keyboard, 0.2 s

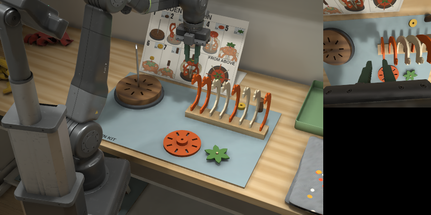R 91 906 1456, -2 100 -3, 90 1 -43, 24. Camera 1137, -1 61 79, 100 2 0

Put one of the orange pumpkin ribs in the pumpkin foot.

> d15 f26 s4 e1
